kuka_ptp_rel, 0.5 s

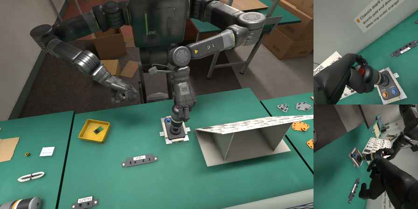R joints 78 72 -78 119 98 -47 -58, 436 -216 201, 47 1 -88, -1 100 1, 25, tips 16 20 106, 16 75 107, 7 44 74, -10 40 66, -21 39 59. L joints 98 18 -98 97 58 -81 89, 518 5 203, 0 0 -100, -100 -8 0, 63, tips 15 -7 124, 24 -86 125, 6 -86 125, -10 -40 66, -21 -39 59. Torso joints 318. Base. Camera 854 -130 734, -59 7 -81, 16 99 -2

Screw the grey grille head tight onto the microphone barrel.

R: PTP_REL {A1 0.57, A2 -0.04, A3 0.28, A4 0.28, A5 0.02, A6 -0.54, A7 0.57}
L: PTP_REL {A1 0.55, A2 -11.67, A3 -0.54, A4 -14.70, A5 8.70, A6 -19.50, A7 28.68}
L: GRIP(54.5)
L: SET_thumb({thumb_x 0.0, thumb_y -1.8, thumb_z 0.0})
L: SET_index({index_x 0.0, index_y 7.7, index_z 0.0})
L: SET_middle({middle_x 0.0, middle_y 7.9, middle_z 0.4})
SET_torso({t1 -3.7})
